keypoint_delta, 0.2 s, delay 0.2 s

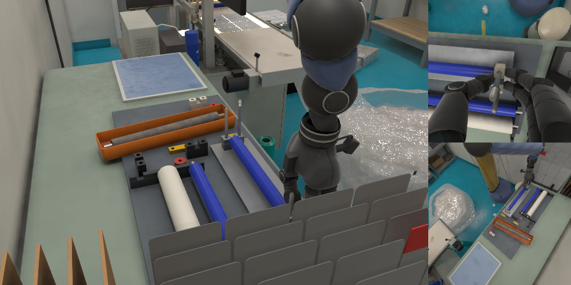R 147 494 517, -4 100 9, 32 10 -94, 14, tips 0 -19 176, 15 18 177, -15 17 178. Base. Camera 1442, -1 54 84, 100 2 0

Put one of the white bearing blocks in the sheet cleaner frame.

R500502500498499504501500494t500497500i500503500m500503500 B500500500
